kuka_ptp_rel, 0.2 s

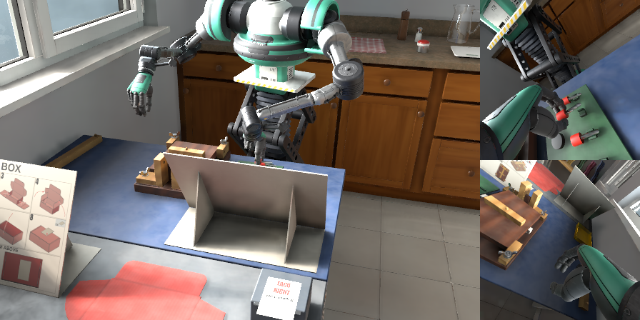R joints -18 49 18 128 50 -69 7, 398 -331 906, 0 0 -100, 98 20 0, 28, tips 15 25 125, 24 68 125, 6 68 125, -10 41 66, -21 39 60. L joints 67 41 -88 89 103 -87 -115, 362 139 805, 1 -1 -100, 94 34 1, 14, tips 15 -33 124, 24 -62 126, 6 -62 125, -10 -41 57, -22 -41 52. Torso joints 292. Base. Camera 1609 799 1542, -76 -45 -46, -51 86 0

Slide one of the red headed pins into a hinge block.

R: PTP_REL {A1 0.05, A2 0.02, A3 -0.02, A4 -0.03, A5 0.02, A6 -0.01, A7 0.00}
L: PTP_REL {A1 -1.53, A2 4.51, A3 2.90, A4 4.65, A5 1.88, A6 6.52, A7 11.67}
L: GRIP(0.0)
